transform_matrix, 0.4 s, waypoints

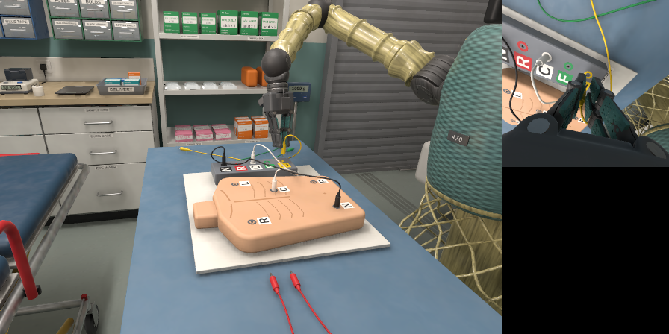R 601 -261 114, -1 28 -96, -100 -5 0, 10. Base. Camera 1009 591 435, -32 -86 -40, -94 33 3
matrix: 0.049 -0.999 -0.013 0.601 -0.959 -0.050 0.277 -0.261 -0.278 -0.001 -0.961 0.114; gripper: 0.010
base: 0.000 0.000 0.000

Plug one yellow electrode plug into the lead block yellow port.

matrix: 0.050 -0.999 -0.012 0.600 -0.960 -0.051 0.276 -0.269 -0.277 -0.002 -0.961 0.108; gripper: 0.000
